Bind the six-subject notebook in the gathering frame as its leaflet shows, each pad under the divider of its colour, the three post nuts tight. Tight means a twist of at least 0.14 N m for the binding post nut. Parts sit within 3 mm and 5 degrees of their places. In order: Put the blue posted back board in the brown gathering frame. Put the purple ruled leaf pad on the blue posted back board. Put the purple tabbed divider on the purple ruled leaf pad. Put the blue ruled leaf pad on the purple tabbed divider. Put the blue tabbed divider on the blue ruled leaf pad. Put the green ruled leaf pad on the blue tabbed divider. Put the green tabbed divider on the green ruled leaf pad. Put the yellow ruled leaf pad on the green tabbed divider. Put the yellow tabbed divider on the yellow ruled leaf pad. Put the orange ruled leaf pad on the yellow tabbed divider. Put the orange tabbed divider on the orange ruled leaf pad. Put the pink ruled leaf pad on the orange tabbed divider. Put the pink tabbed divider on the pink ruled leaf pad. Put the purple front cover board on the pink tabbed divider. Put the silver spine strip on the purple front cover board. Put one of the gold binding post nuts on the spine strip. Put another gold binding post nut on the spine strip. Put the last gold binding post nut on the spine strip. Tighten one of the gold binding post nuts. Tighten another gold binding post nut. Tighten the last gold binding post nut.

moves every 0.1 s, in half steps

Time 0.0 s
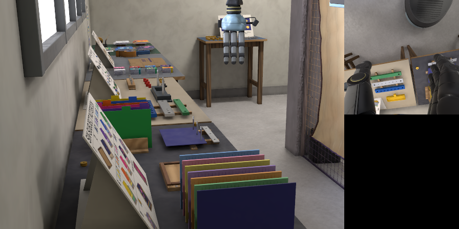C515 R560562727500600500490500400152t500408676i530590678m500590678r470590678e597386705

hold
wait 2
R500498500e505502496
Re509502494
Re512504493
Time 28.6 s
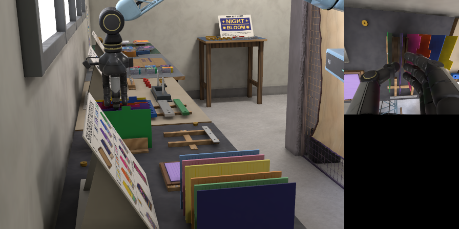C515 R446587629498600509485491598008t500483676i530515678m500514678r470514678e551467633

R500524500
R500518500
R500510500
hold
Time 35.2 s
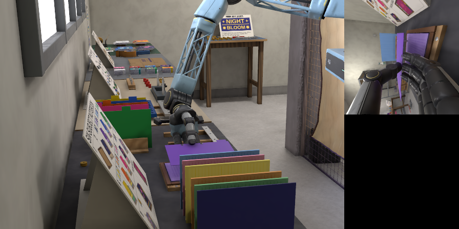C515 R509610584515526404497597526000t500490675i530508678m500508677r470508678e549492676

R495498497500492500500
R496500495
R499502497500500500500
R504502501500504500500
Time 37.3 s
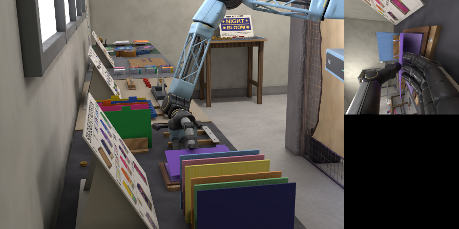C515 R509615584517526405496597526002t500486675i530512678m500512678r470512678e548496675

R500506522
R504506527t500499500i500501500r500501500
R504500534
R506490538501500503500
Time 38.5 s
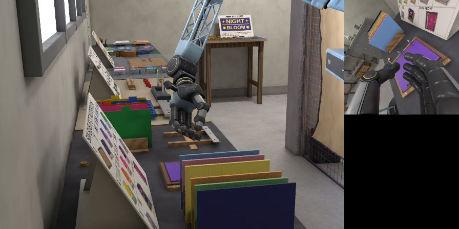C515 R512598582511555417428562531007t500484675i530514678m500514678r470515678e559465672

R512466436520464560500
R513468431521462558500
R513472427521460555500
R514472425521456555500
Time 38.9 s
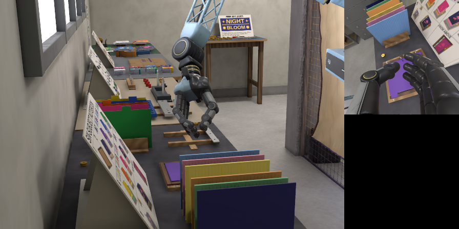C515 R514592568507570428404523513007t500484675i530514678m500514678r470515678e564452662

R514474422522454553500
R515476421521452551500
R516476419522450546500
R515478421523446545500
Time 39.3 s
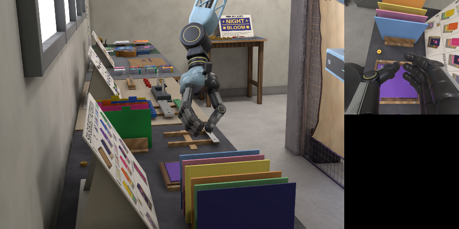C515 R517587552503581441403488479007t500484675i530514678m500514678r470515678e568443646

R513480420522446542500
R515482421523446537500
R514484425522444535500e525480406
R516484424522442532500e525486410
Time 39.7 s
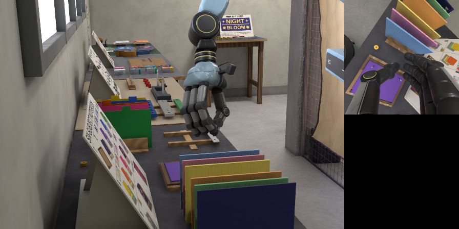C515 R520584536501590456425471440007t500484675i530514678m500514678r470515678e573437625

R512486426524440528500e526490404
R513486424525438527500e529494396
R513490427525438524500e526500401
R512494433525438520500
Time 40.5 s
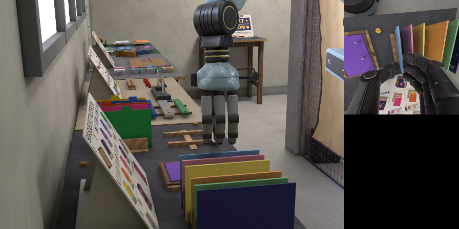C515 R524581513501599485499485401007t500484675i530514678m500514678r470515678e579440593

R503508485512472503500
R503508492511478502500
R501506496506488502500
hold
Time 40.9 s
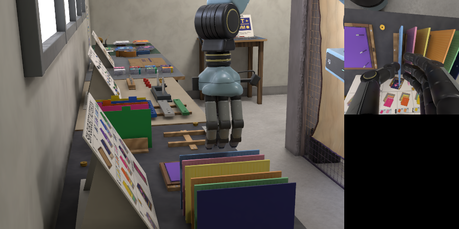C515 R524583511501600493515492401007t500484675i530514678m500514678r470515678e579443588

hold
hold
R502514501
R503528502497500501500
R502534504
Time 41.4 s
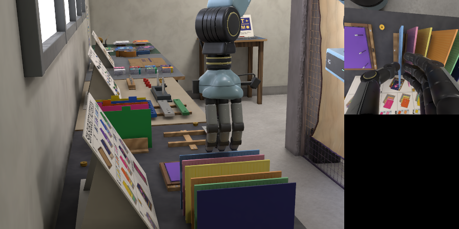C515 R525586511501600492515492401007t500484675i530514678m500514678r470515678e578444588

R501528503
R500520500
R500516500
R500510500
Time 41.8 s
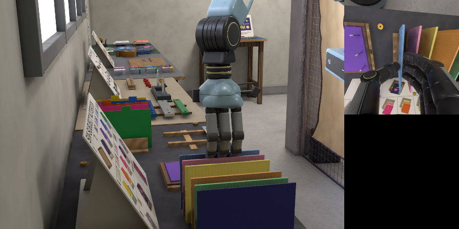C515 R525591511501600491515491402007t500484675i530514678m500514678r470515678e576446587

R502506501
R500502500
hold
hold
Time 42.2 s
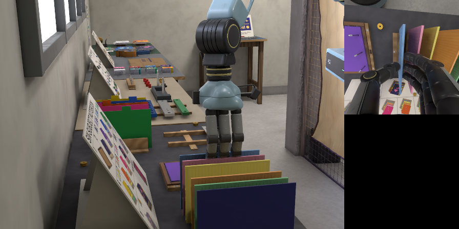C515 R525592511501600491515491402007t500484675i530514678m500514678r470515678e576446587

hold
Ri500499500m500499500r500499500
Rt500504500i500496500m500495500r500495500
hold
Ri500496500m500495500r500495500
Rt500499500i500495500m500500499r500500499
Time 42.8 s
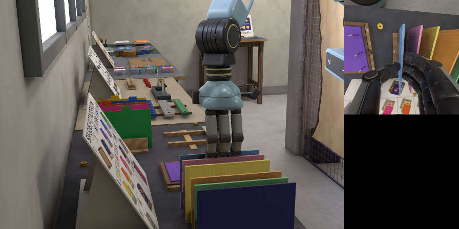C515 R525592511501600491515491402002t500486676i530511678m500511678r470511678e576446587

Rt500504498i500498499m500497499r500498499
Rt500513494i500495497m500494497r500494497
Rt500520490i500492496m500490496r500490496
R502496501t500521490i500490496m500489496r500489496
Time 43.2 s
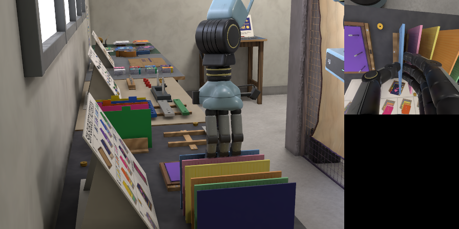C515 R525592511501600491515491402000t500487675i530510678m500510678r470510678e576447587

R502476501
R501452503
R499426509498506499500
R497414522494514498500
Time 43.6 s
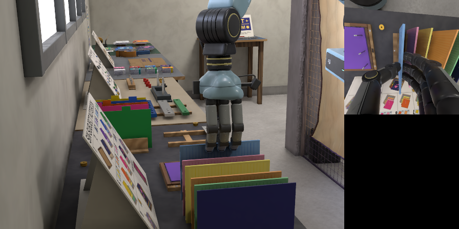C515 R525586511501600491515491402000t500487675i530510678m500510678r470510678e579442590

R492424543486536495500
R491442567478556490500
R488458581473568486500
R489466587474570482500
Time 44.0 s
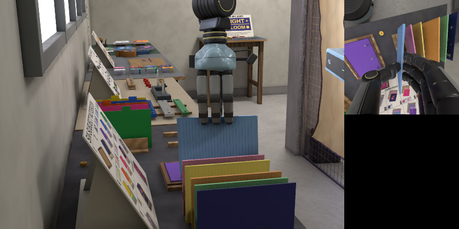C515 R523571521500598480486480403000t500487675i530510678m500510678r470510678e584431605

R490472590474568478500
R488478589475568476500
R485482589476566472500
R488484589474564468500
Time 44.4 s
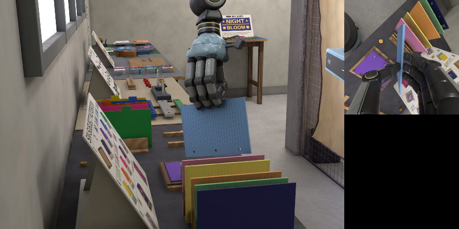C515 R521566541500592460434470431000t500487675i530510678m500510678r470510678e586425624

R487490588474562463500
R486494585475562462500
R488500579476560457500
R489504577477556455500e487518576
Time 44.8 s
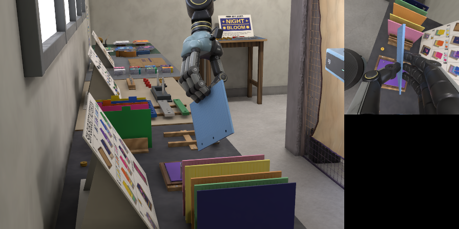C515 R519564557502583445406483472000t500487675i530510678m500510678r470510678e585426643

R488510574476554453500e483524568
R488514571476552450500
R490518565475548447500
R489524563477546445500
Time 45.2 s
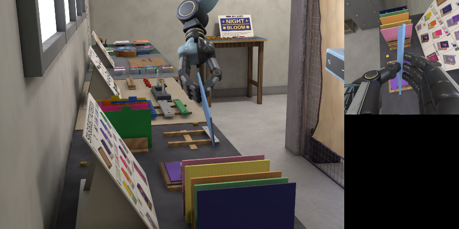C515 R516566571506571430402516509000t500487675i530510678m500510678r470510678e581431656

R491530557479544442500
R491538552478540439500
R494546544478538439500
R492554540479536438500
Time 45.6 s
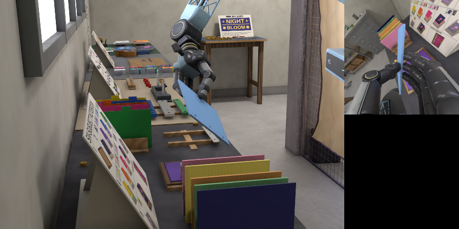C515 R515573582510557418424557530000t500487675i530510678m500510678r470510678e573443667

R494564530478532437500
R495574521479528435500t500519491i500490495m500489495r500489495
R499584512479524438500
R501584503482520444500
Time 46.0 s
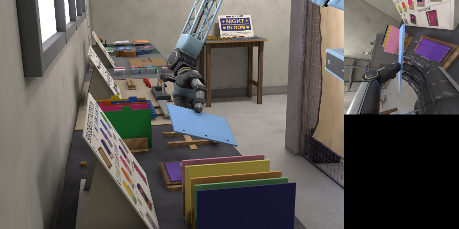C515 R514585586514541410459585532000t500487675i530510678m500510678r470510678e561463674

R502582494485514454500
R501574488489510463500
R502558487492508476500
R502540489496506485500
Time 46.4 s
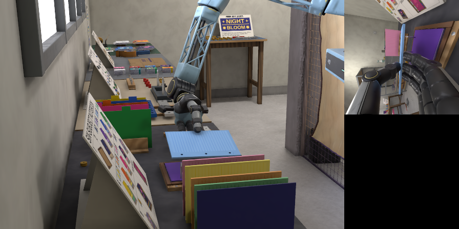C515 R514603585515526405492596525000t500487675i530510677m500510678r470510677e552483676

R502520494498502492500
hold
R500500500
hold
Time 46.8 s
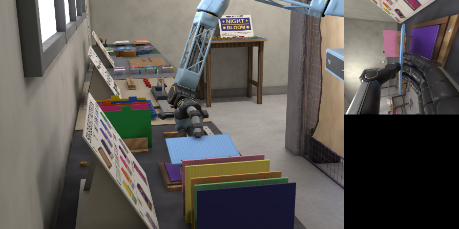C515 R514605584516525404496597525000t500487675i530510677m500510678r470510677e551486676

hold
hold
R496504502493500500500
R495508504488500499500
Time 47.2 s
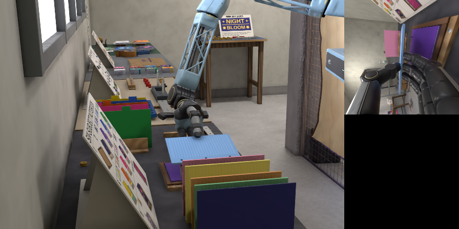C515 R514606584516523404496597522000t500487675i530510677m500510678r470510677e551487676

R495512504490500500500
R497510501
R498510499
R498510499
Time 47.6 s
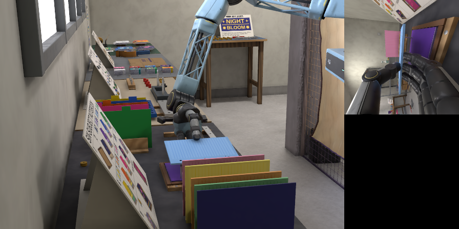C515 R513608584516520403496598519000t500487675i530510677m500510678r470509677e550492678

R501510498
R503508499
R503508499
R501508498
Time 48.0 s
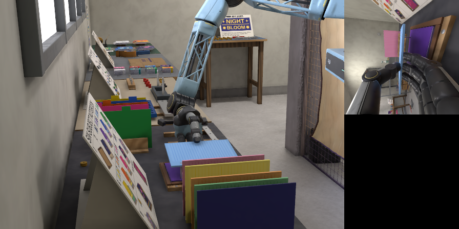C515 R513610584516520403496598519000t500487675i530510677m500510678r470510677e549494678

R501510498
R500508500
R500506500
R500502500
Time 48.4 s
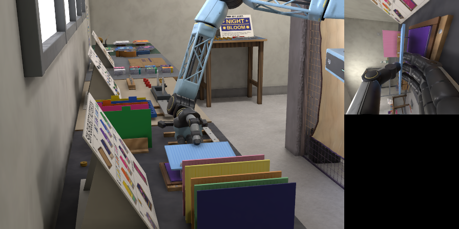C515 R513611584516520403496598519000t500487675i530510677m500510678r470509677e549495678

hold
hold
R500502500t500510496i500495498m500495498r500494498e497500493
R500504500t500501500i500499500m500499500r500499500
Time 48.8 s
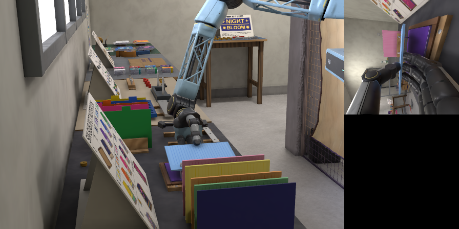C515 R513612584516520403496598519000t500487675i530510677m500510678r470510677e549495677

R500508500t500499500i500501500m500501500r500501500
R502512501
R501514503t500500499i500501499m500501499r500501499
R499512502t500500499
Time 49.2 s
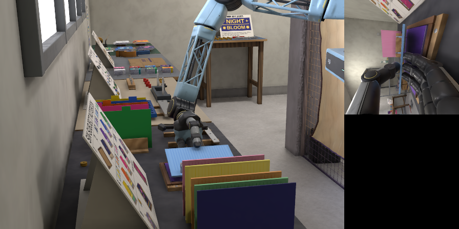C515 R513614584516520403496598519004t500485676i530512677m500512678r470512678e548497677

R497508508i500501500m500501500r500501500
R498506513
R498506521
R498504525
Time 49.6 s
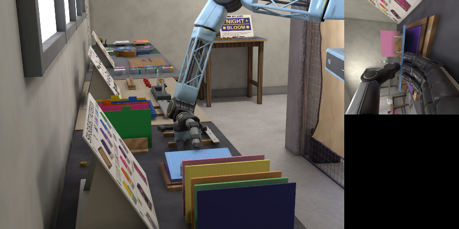C515 R513616587516520403496598519004t500485675i530513678m500513678r470512678e548499678

R495498533
R494488537
R496462538507500500500m500501500r500501500
R499436538518500502500t500499501i500501500
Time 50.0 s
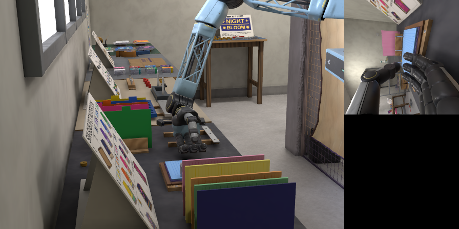C515 R512611594515523404496597522005t500485675i530513678m500513678r470513678e550495681

R502416543528500505500r500501500e545376511
R507414551533498505500m500501500r500501500e565372532
R506418562540498505500e576374534
R503428567544498506500e577376518
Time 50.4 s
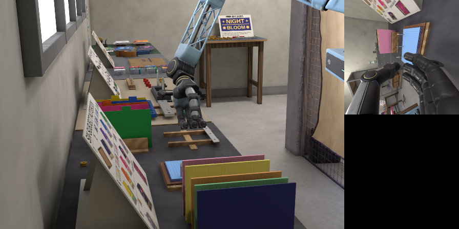C515 R513595606514547413492589546007t500484676i530514678m500514678r470514678e562470685

R502436569549500506500e575380500
R494444576555500508500e573386482
R481448589565498510500e569390459
R465456595571498509500e555406443
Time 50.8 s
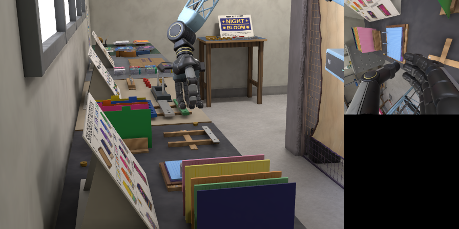C515 R512586621510574433489568573007t500484676i530514678m500514678r470514678e577446683

R448466591571500509500e532430435
R434476586568500510500e510456435
R422484575561498510500e490482443
R416490566555500508500e475498437
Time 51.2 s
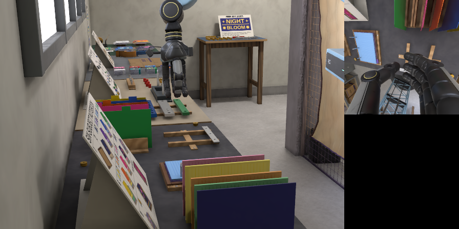C515 R497580641504597477485524596007t500484676i530514678m500514678r470514678e581437672

R405496561550500508500e459510421
R392498560549500509500e447524411
R386500554539500507500
R393504548522500503500
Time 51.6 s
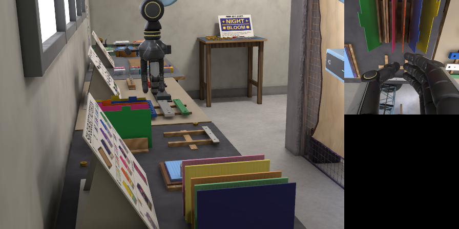C515 R476579653499600504485496599007t500484676i530514678m500514678r470514678e572441659

R404508541
R418512532
R438516521
R458520512
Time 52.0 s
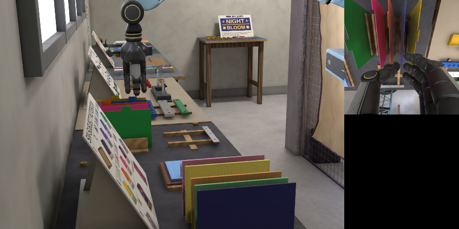C515 R461581659500600506485494599007t500484676i530514678m500514678r470514678e562454658

R476518508
hold
R498502499
hold
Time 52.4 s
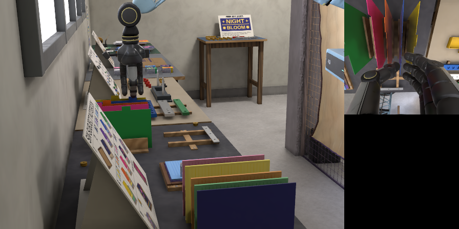C515 R459583660499600506485494599007t500484676i530514678m500514678r470514678e559457658

hold
R500510500
R500522500
R500530500499500502500e493514510
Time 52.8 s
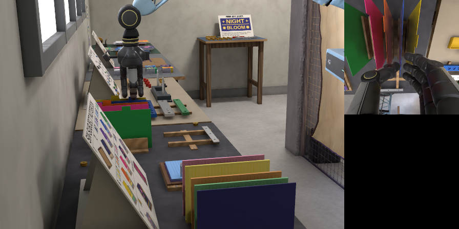C515 R458586660499600506485494599007t500484676i530514678m500514678r470514678e559458658

R498530499
R500522500497500501500
R501520498
R500514500
